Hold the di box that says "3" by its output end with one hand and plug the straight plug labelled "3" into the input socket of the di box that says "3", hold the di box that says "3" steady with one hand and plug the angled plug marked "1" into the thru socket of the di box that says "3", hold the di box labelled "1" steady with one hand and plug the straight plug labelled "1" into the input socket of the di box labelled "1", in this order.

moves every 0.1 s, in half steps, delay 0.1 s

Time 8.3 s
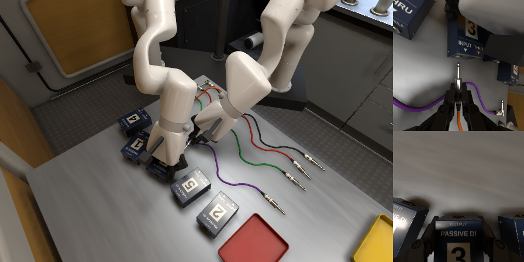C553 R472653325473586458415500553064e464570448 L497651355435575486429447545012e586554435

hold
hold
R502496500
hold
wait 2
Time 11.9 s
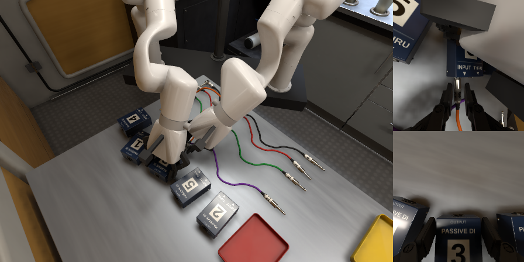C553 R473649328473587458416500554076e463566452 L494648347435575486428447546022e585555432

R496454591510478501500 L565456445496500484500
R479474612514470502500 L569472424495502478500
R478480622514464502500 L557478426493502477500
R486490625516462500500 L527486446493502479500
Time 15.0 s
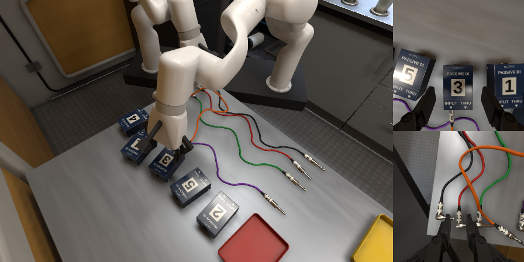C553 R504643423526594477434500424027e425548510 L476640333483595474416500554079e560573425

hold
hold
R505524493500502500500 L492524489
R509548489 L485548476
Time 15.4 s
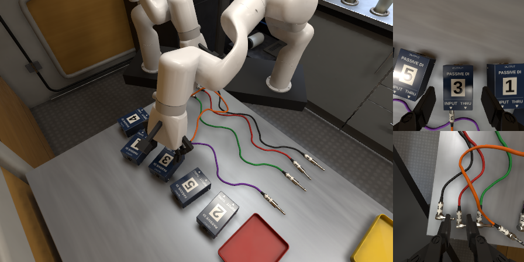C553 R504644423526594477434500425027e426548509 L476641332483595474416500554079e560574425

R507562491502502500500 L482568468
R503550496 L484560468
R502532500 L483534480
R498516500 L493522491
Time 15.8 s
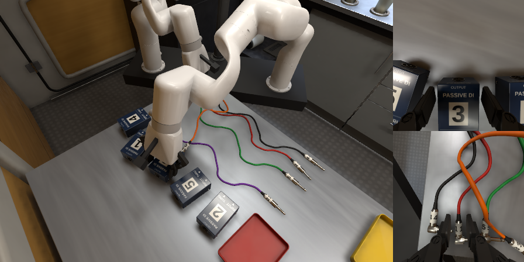C553 R505655421525594478434501425027e433546503 L473653327483595474416500554079e556584420

R500504500
hold
hold
R500504500500500500472 L500502500500500500471
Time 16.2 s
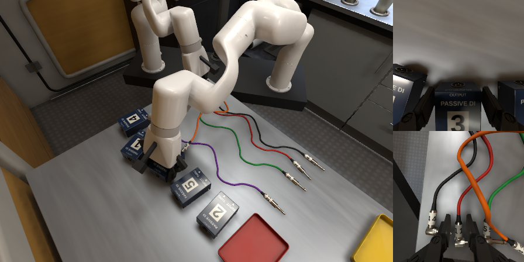C553 R505655421526594477433500425027e433546503 L472653326483595474416500554079e555585419

hold
R500506500
hold
hold
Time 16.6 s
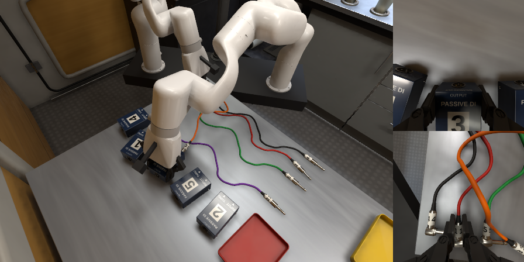C553 R505655421526594477433500425011e433546503 L472653326483595474416500554065e555585419

hold
R508472511500498500500
R521440523500492500500
R548426544500482500500
R569440565500474500500
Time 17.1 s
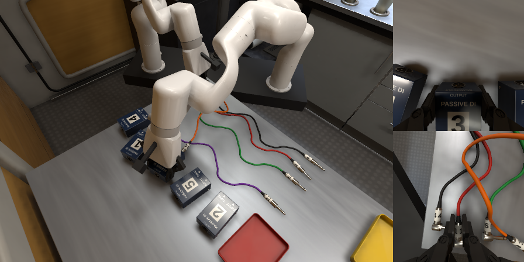C553 R507649423527594477435500424011e430547506 L472653326483595474416500554065e555585419

R574438573495472493500
R562424556487478481500
R538414525482488468500
R513418494479496460500
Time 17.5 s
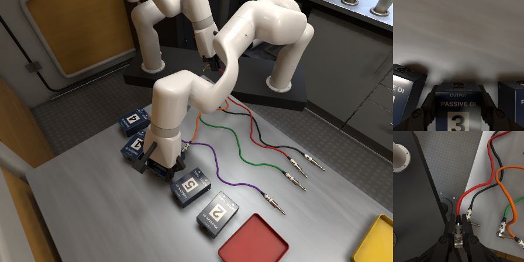C553 R521634437537590478449499414011e419550513 L472653326483595474416500554065e555584419

R483446448481500462500
R464482414484500472500
R451510391487502480500
R448516386487502481500
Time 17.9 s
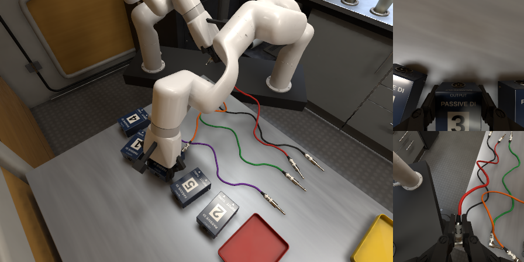C553 R519625428555578469450500413011e412553513 L472653326483595474416500554065e555584419

R446520382487504481500
R446520380487504481500
R444522380487504481500
R444522380487504481500
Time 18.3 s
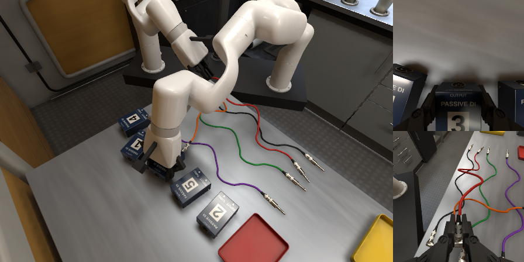C553 R509629405564567462449500414011e409553496 L472653326483595474416500554065e555584419

R444522382490504483500
R446522382490502483500
R446520384490502483500
R449524388490504483500
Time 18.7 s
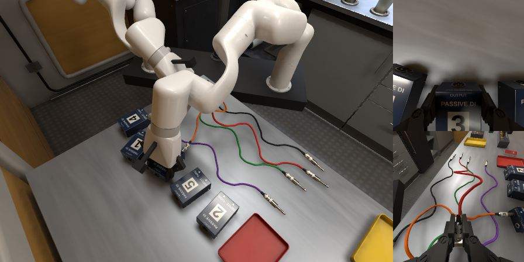C553 R497633379571555457448500415011e395567473 L472653326483595474416500554065e555584419

R465534402492502487500
R481544418495502493500
R495548434
R501542447498502498500
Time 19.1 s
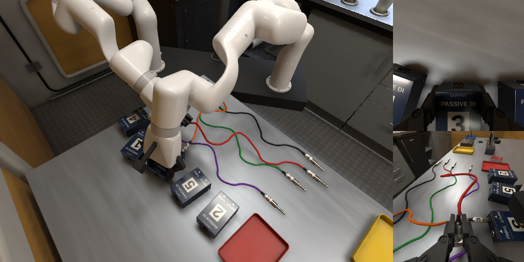C553 R491641360575548454447500415011e391581460 L472653326483595474416500554065e555584419

R504528467
R502514484
R501502496
hold
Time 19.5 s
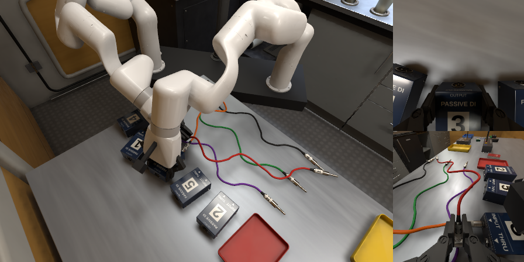C553 R491646355575547453447500415011e392584456 L472653326483595474416500554065e555584419

hold
R497498494
R494498489
R490498483
R490500485
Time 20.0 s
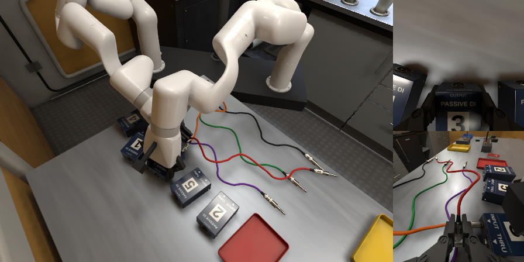C553 R491646353574547453446500416011e392585456 L472653326483595474416500554065e555584419

R488500483
R485500482 L500502502
R481498478 L501502506
R483498482 L501502506502500498500
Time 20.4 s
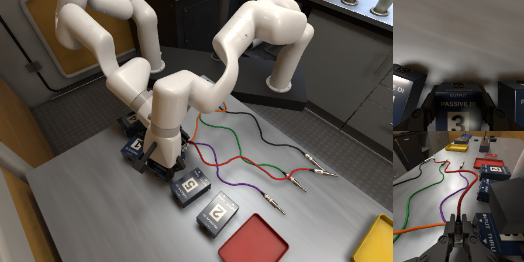C553 R489646350575547453447500415011e392585455 L472653326483595474415500553065e555584419

R490498487 L501502504
R497500496 L498500500
L500500500500500500500
R502500502500502500500
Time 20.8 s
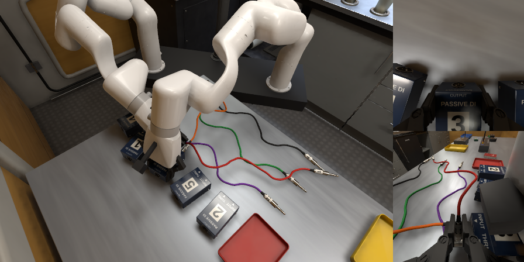C553 R488646349575547453447500415011e392586455 L472653326484595474415500553065e555585419

hold
hold
hold
hold
R502500502500500500510
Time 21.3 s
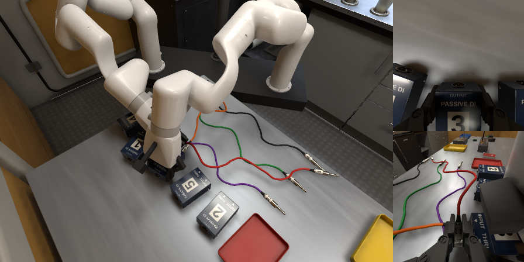C553 R488646349574547452446500416011e392585455 L472653326483595474415500553065e555584419

hold
hold
hold
R488496504
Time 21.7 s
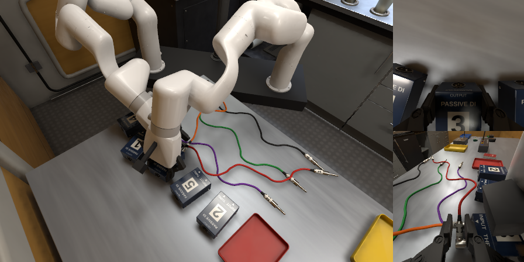C553 R488646349574547453446500416021e392585455 L472653326483595474415500553065e555584419

R476486515
R469488528499508506500
R481504539496520519500
R496522545494530529478 L500500500
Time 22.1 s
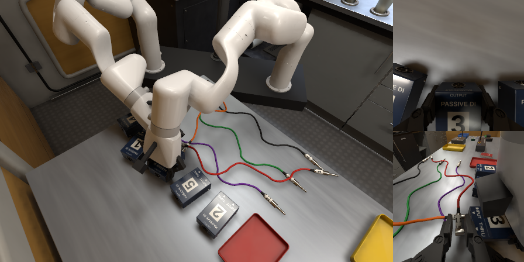C553 R484645354569550448441497419021e392579460 L472653326483595474415500553065e555584419

R502532542492538533500
R507534523492534529500
R522526499492524519500
R513518474495514511500
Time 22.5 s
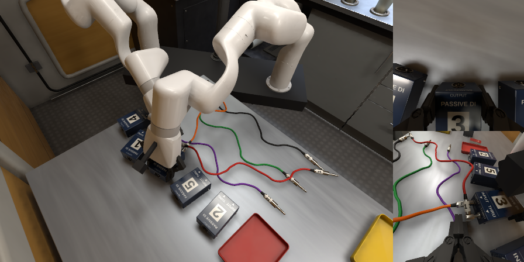C553 R485650359549558434429482432000e407567459 L472653326483595474415500553065e555585419

R496508466 L499502504
R478502469498502502500 L499502508
R474500475498500502500 L500502512502500498500
R472498471 L500504514504500497500
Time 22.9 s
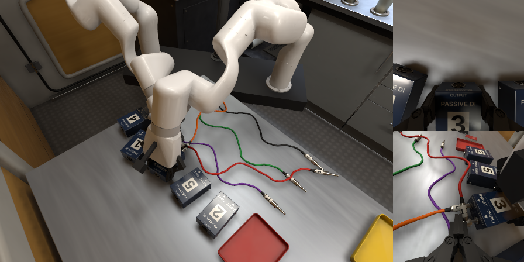C553 R485651355545558432428479434000e413567455 L472653326483595473415500553065e556584419

R467498466 L500504516
R467498466
R469498468
R486500488 L500504512
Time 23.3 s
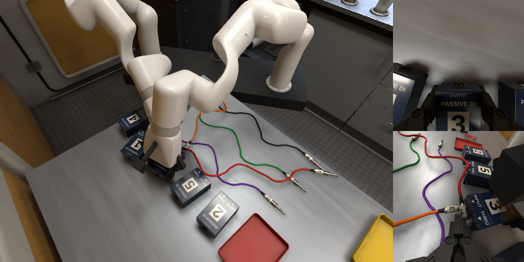C553 R484651352546558433428479433000e412567455 L472653326483595473415500553065e556584420

R503502504498506500500 L499504504502502500500
R510502511 L498502500
R510502511 L500502500
R507502507
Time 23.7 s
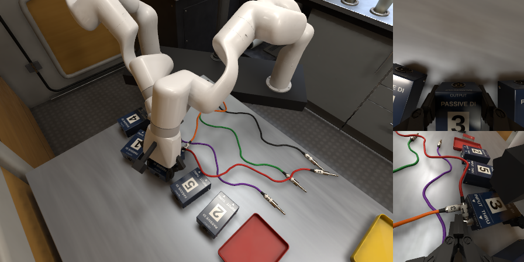C553 R484652354544558431427479435000e414567455 L472653326483595474416500554065e555585419

hold
hold
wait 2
L500502500500500500512
hold
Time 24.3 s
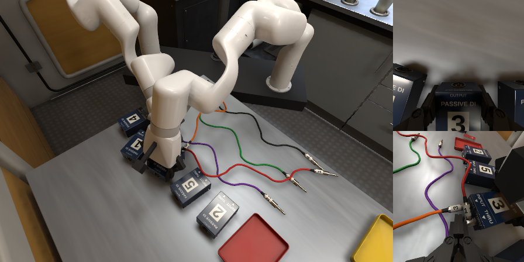C553 R485652354544558431427479435000e414567454 L472653326483595474416500554065e555585419

hold
hold
R493488509502502498500 L503478504
R477464525504504497500 L508446513
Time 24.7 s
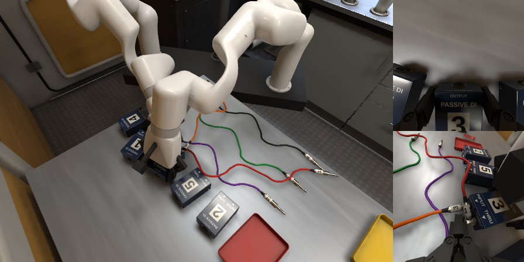C553 R485652354544558431427479435000e414566455 L472654326484595474416500554077e556584419

R454450532514516496500 L528424516500494500500
R433456525529532494500 L558430514504482499500e527440533
R425470512539546493500 L597458503507466495500
R430480503537550493500 L616474495509454495500
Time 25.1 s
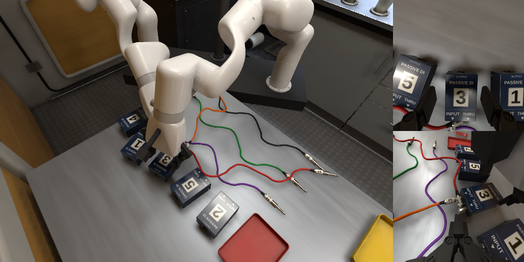C553 R475643359536565433417489445000e423553472 L481641329486596474411500547077e561573425

R447484497531548494500 L626478493509448495500
R464486491524542497500 L632486492507444495500
R474486485518538498540 L633494496507442493500
R478494487516536500540 L631494499505438491500
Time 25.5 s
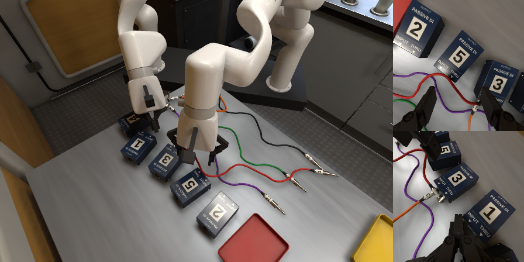C553 R466641358519577439404501472000e441548479 L506638328498597476401501512077e568564430

R476500487516538498540 L633498500501436490500
R478504487514538498540 L633502502499434490500
R480504487512538498540 L632502505497434490460
R482502484510536501534 L632502505495434491460
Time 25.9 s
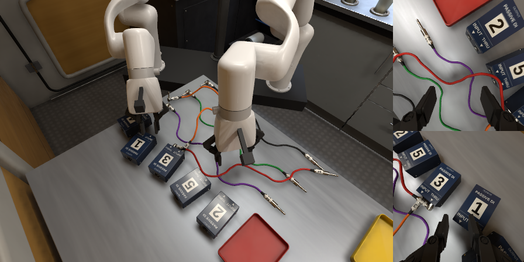C553 R462641356506582443400504495045e441548478 L529637328511597479404505473077e573559434

R480500485510538501500 L634504504490434489460
R482502486508538501500 L634502504488434487460
R482500486506538501500 L632502505486436488500
R484500486506538503500 L632502505484436488500
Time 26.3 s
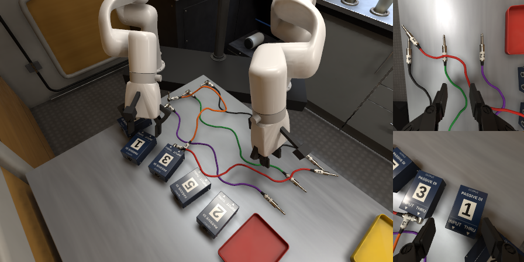C553 R458641352490586450403503524079e440550473 L559638330529594483430508429028e579555438

R482500486504536503500 L628502505482440488500
R486500488503532504500 L614502505482446488500
R487500492500524502500 L585500503485460490500
R495498495500514502500e490506487 L549500502491476493500
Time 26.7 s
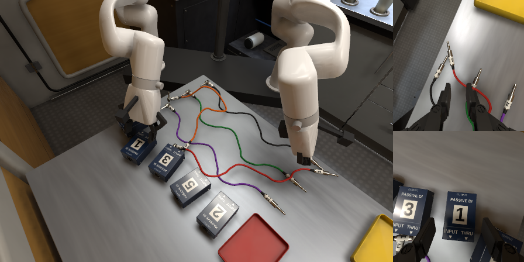C553 R454641349477587456411500546079e439552469 L583638331542590486464502407028e582553439

R498500498 L518500502
R500498498500502500500 L504500499500498498500
hold
hold
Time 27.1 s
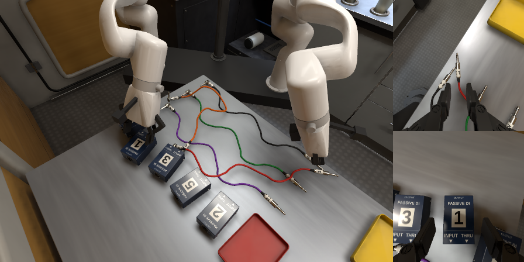C553 R454641349475587457413500550079e438552468 L588638331545588486471500404028e582553439

hold
hold
hold
R492516489 L513522494500498500494
R487530478e478518469 L527544488500494500500e481514482
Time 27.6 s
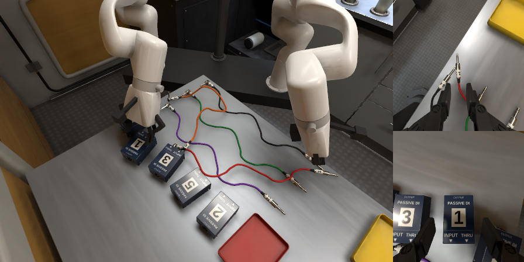C553 R454641349475587457413500550079e437552467 L588638331545588486471500404028e581553439

R480544468e468526456 L539562487500492500500e476520473
R482540468e466528456 L533558488500494500500
R486538470e468528460 L525554491500496500500
R484536474e471528466 L514548496500498500500
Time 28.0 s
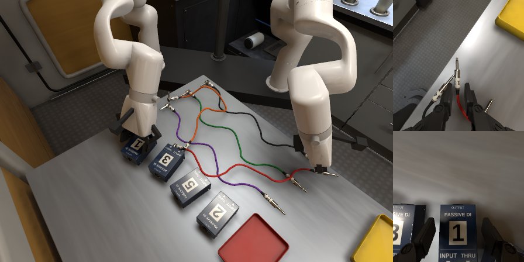C553 R451648344475587457414500550079e433556461 L593648328545588488475500403022e578556435

R487522481e477520477 L498530500
R497508490e484512488 L500512500
hold
hold
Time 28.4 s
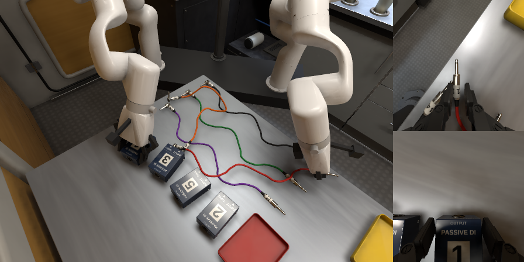C553 R449653340475587457413500550079e428561456 L595654328545588489476500403022e576558432

R498502500
R500502500500500500471 L500504500500500500490
L500504500500500500490
L500504500500500500490
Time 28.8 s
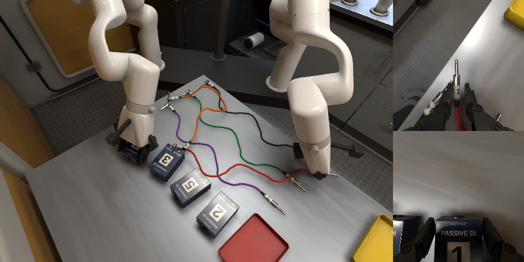C553 R448653340475587457413500550068e428561456 L595654328545588489476500403018e576558432

R500500500 L500504500500500500487
hold
hold
hold
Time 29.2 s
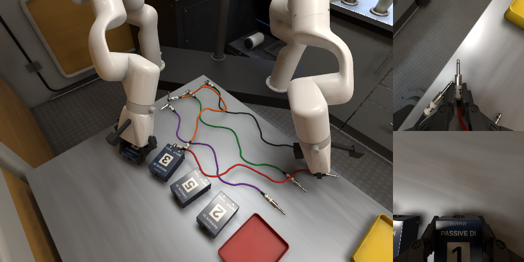C553 R448653340475587457413500550064e428561456 L595654328545589489476500403012e576558432

hold
L493468505504508499500
L477432511510520499500
L443410514520546499500
L414420520534568497500
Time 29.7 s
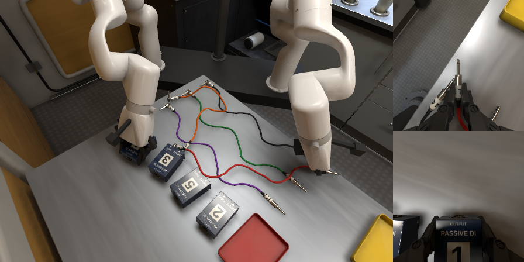C553 R448653340475587457414500550064e428561456 L592646329544589488467504406012e580555437

L392428524540584497500
L386426523540588499500
L391434527536584501500
L387442529533580504500
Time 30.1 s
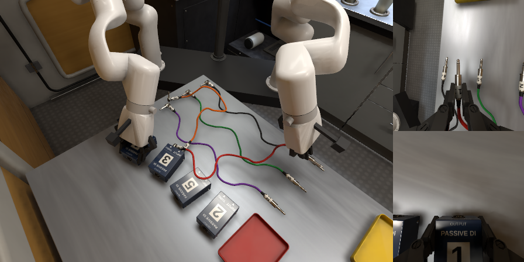C553 R448653340475587457413500550064e428561456 L572632334539591488423525442012e582553440

L385454533525574507500
L386464535521568509500
L384476540516560514500
L381482542513554519500
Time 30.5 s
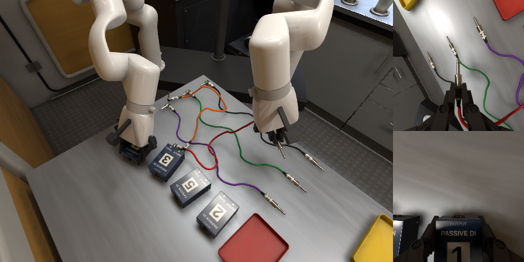C553 R448653340475587457414500550064e428561456 L552624339529595487405527486012e582552442

L379492546509550521500
L379498548507546523500
L378500551503544524500
L382502550499542526500
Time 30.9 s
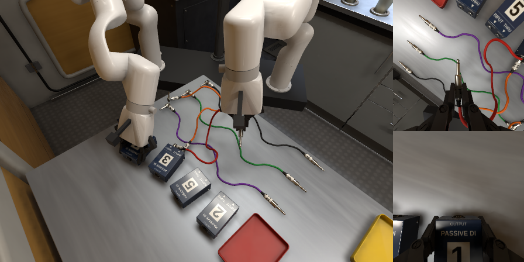C553 R448653340475587457413500550064e428561456 L528622348511598486403514522012e582551444

L382510552496536531500
L388522551497528537500
L392538551496516547500
L396550552497506557500
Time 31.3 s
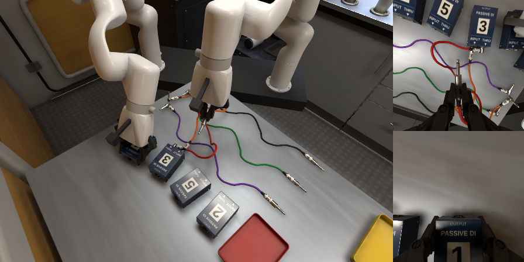C553 R448653340475587457413500550064e428561456 L501625360484598485412493547012e582550447

L402558555500496563500
L410564552503490566500
L426574538503488556500
L444580522501490540500
